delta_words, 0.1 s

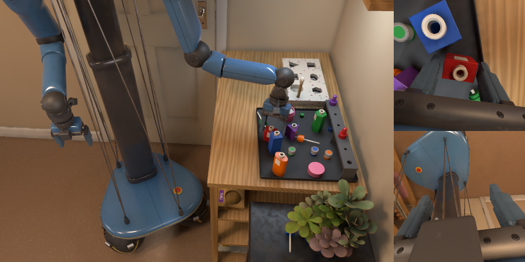R -490 901 822, -4 99 13, -100 -3 -6, 94. L 244 947 892, -12 97 -23, -89 -1 45, 59. Base. Camera 1821, -3 72 69, 100 5 0

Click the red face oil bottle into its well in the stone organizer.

R right 0 L down 2 near 1 tipaway 0 close 22 B500500500
